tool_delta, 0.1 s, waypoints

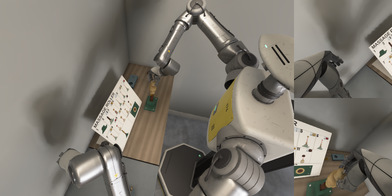R 71 725 684, -2 100 1, -60 -2 80, 30, tips 14 24 134, 27 70 136, 7 70 136, -11 47 60. L -243 642 144, 0 100 0, 92 0 -40, 104, tips 9 10 133, 25 -112 135, 7 -113 135, -11 -113 131. Base. Camera 982, 3 80 60, 100 -4 0

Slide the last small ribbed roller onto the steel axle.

R500500500500500500502t500499500i500501500m500502500r500500500 L500500500500500500500 B500500500
